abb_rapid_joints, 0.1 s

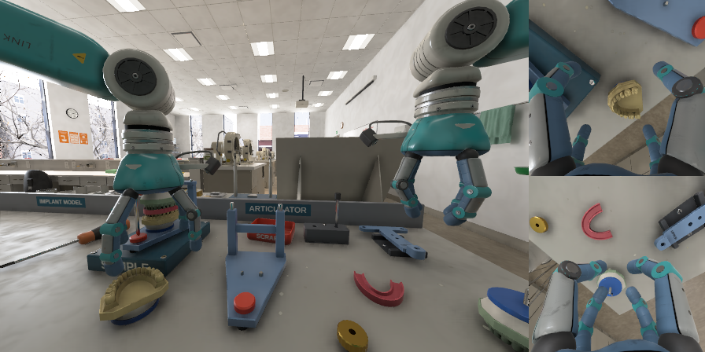R joints 96 75 -82 121 -75 82 -22, 394 -260 128, 0 1 -100, -7 -100 -1, 38, tips 0 -25 123, 25 0 123, 0 26 123, -26 0 123. L joints 102 50 -92 108 -77 73 -29, 428 133 80, 0 -1 -100, -24 -97 1, 108, tips 0 61 123, 61 0 123, 0 -61 123, -61 0 123. Torso joints 387. Base. Camera 170 -6 201, 99 -7 -11, -7 -100 0
T_ROB_R: MoveAbsJ [96.1,75.2,-82.5,120.9,-75.4,82.2,-21.6], vmax, fine, tool0;
T_ROB_R: g_MoveTo 37.6;
T_ROB_R: Set_thumb [0.0,-25.2,123.1];
T_ROB_R: Set_index [25.3,0.0,122.6];
T_ROB_R: Set_middle [0.0,25.8,123.2];
T_ROB_R: Set_ring [-25.7,0.0,123.4];
T_ROB_L: MoveAbsJ [101.8,49.9,-92.3,107.5,-77.1,73.1,-29.4], vmax, fine, tool0;
T_ROB_L: g_MoveTo 108.2;
T_ROB_L: Set_thumb [0.0,60.8,123.2];
T_ROB_L: Set_index [60.7,0.0,123.3];
T_ROB_L: Set_middle [0.0,-60.7,123.3];
T_ROB_L: Set_ring [-60.8,0.0,123.1];
Set_torso [386.7];
Set_base [0.0,0.0,0.0];

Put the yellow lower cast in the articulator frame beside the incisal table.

T_ROB_R: MoveAbsJ [96.2,75.0,-82.5,120.9,-75.4,82.3,-21.5], vmax, fine, tool0;
T_ROB_R: g_MoveTo 37.7;
T_ROB_R: Set_thumb [0.0,-24.9,123.1];
T_ROB_R: Set_index [25.4,0.0,122.6];
T_ROB_R: Set_middle [0.0,25.9,123.6];
T_ROB_R: Set_ring [-25.6,0.0,123.5];
T_ROB_L: MoveAbsJ [101.4,50.8,-92.2,108.6,-77.8,72.9,-32.4], vmax, fine, tool0;
T_ROB_L: Set_thumb [0.0,58.9,123.2];
T_ROB_L: Set_index [59.4,0.0,123.3];
T_ROB_L: Set_middle [0.0,-59.4,123.3];
T_ROB_L: Set_ring [-58.8,0.0,123.1];
Set_base [-0.1,0.0,0.0];
